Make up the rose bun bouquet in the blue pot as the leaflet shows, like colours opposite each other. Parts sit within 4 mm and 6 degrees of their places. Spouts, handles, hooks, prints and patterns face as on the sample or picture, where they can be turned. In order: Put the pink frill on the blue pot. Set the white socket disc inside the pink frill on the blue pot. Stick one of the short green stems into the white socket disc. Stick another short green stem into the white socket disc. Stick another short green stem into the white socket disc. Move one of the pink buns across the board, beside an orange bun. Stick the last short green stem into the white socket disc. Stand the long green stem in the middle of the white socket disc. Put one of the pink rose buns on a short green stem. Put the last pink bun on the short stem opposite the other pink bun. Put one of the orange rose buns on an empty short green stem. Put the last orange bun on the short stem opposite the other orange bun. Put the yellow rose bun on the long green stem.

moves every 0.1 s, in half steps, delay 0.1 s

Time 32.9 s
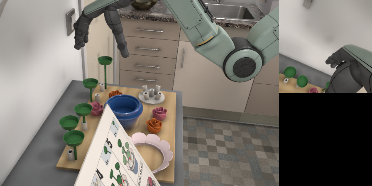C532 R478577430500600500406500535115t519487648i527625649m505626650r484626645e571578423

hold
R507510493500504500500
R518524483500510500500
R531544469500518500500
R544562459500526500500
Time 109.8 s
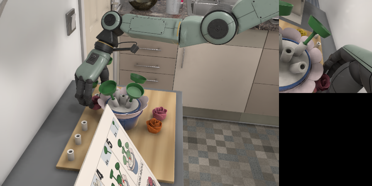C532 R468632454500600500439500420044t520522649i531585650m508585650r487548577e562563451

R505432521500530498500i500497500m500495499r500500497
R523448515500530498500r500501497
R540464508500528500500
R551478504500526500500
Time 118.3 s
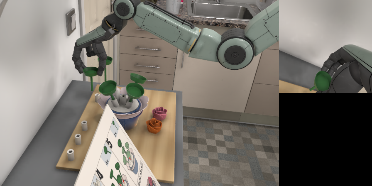C532 R464613470501600497407502537048t519522648i531588650m508589650r487550569e573578441

R548444468481518481500
R553450465480520479500
R551462466480518479500
R544474469481516481500
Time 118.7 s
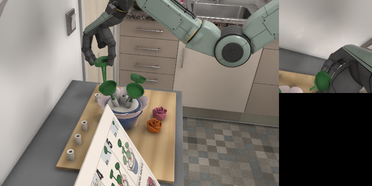C532 R475601462513598482415520549048t519522648i531588650m508589650r487551567e571576441

R532492475485514484500
R520506485490508487500
R509508493495504493500
hold
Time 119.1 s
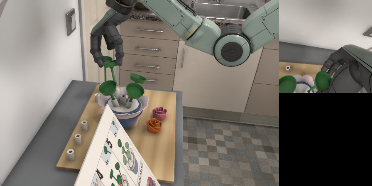C532 R482600457521594472422533553048t519522648i531588650m508589650r487551567e570575441

R502500500
hold
hold
R500504498502498500500
R501508496504498499500
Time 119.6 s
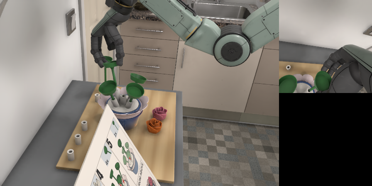C532 R482600457521594472422533553048t519522648i531588650m508589650r487551567e570575441

R503510493
R503512493502500502500
R503514495
R503518495
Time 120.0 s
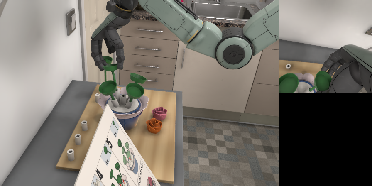C532 R483602456521594474422532553048t519522648i531588650m508589650r487551567e571577439

R505524493
R509528491
R507524491
R503518493
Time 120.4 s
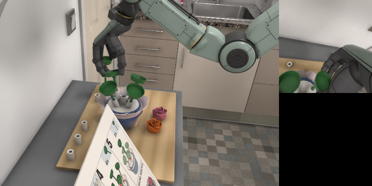C532 R484607455521594474422532553047t519522648i531588650m508589650r487551567e574579438

R504514497
R502508500
hold
hold
R500500500
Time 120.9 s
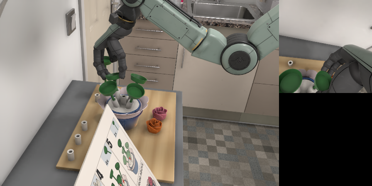C532 R484609454521594474422532553047t519522648i531588650m508589650r487551567e575580437

R498498500
hold
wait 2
R500500500498498500500t501506499i500497499m500497499
R500500500498496502500t500499500i500499500m500499500
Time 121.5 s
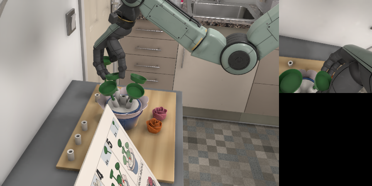C532 R484609454521594474422532553047t519522648i531588650m508589650r487551567e575580437

R500500502500496502500i500501500m500501500
hold
Rt499500500i500501500m500502500
Rt500499500i500502500
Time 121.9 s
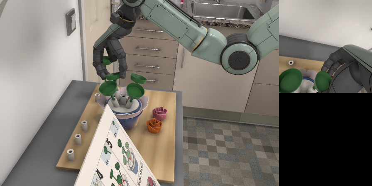C532 R484609454521594474420532551051t519519648i531589650m508590650r487551567e575580438

Rt500496500i500506500m500505500r500500501
R500496500t500492500i500510500m500508500r500498506
R497482505t500490500i500512500m500511500
R492468511t500491500i500510500m500509500r500499508
R487462520500498502500t500495500m500506500r500499507
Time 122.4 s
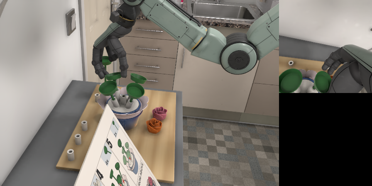C532 R484607454521594474420532551067t519513648i531599650m508598650r487549572e575580438

R480462529503496504500
R467474546507492509500r500499503
R455490560512490512500
R454500570514488514500r500500501
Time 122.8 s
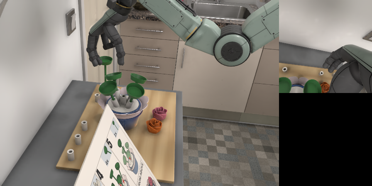C532 R479600462518596477417527549077t519508648i531604650m508604650r487548579e570575442

R462502577515488516500
R483506584515488516500
R504508587515486518500
R517516582515486516500
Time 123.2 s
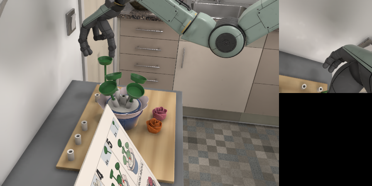C532 R471600479510599489411514543078t519508648i531604650m508604650r487548580e569572448

R521524572514488514500
R515530544510492513500
R509530519505496507500
R503518506505498503500
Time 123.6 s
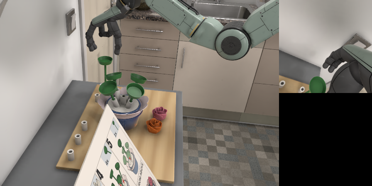C532 R474605494500600499407500536078t519508648i531604650m508604650r487548580e576577452

hold
hold
hold
R500514498t501503500i500498500m500498500
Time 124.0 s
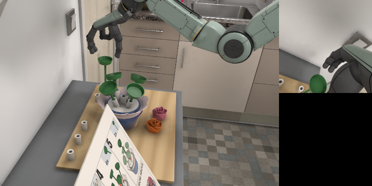C532 R474607495498600501406498535078t519508648i531604650m508604650r487548580e578578452

R498528498t501506500i500494500m500495500
R498532498t500509500i500491500m500491500
R500528500t500511500i500489500m500490500
R502518500t500512500i500489500m500489500
